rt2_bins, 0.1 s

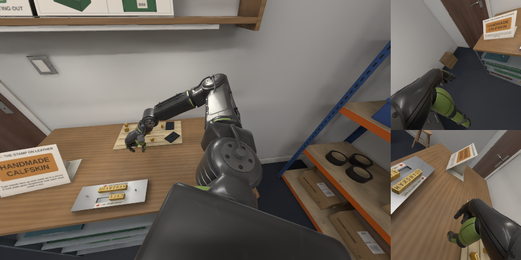R 470 -377 68, 0 1 -100, 94 35 0, 21, tips 15 22 124, 15 72 125, 7 44 74, -10 41 66, -22 40 59. L 350 351 384, 0 0 -100, -100 0 0, 96, tips 15 12 123, 21 -106 124, 4 -106 125, -13 -107 122, -28 -104 102. Base. Head -70 42. Camera 50 -78 595, 25 -70 -67, -94 -34 0

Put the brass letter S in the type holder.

0 129 119 127 128 128 141 200 128 128 128 128 128 128 128 128 128 128 128 128 128 128 128 128 128 128 128 128 128 0 128 128 128 128 128 128 128 128 128 128 128 128 128 128 128 128 128 128 128 128
